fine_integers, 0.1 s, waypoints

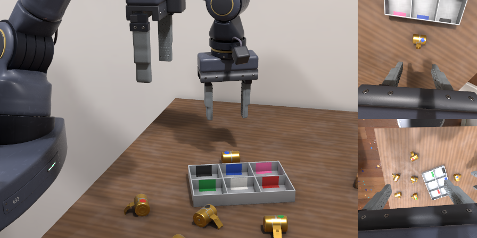R 441 -65 254, 0 0 -100, 0 100 0, 110. L 516 174 92, -1 5 -100, -95 -32 -1, 59. Camera 651 -790 451, -22 91 -36, 97 23 -2
44059,-6536,25355,-3,-31394,7,11000,51574,17388,9229,-25248,18074,538,5941

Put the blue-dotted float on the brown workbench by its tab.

44060,-6519,25369,-3,-31406,6,11000,51600,17534,10241,-25263,18083,632,5941
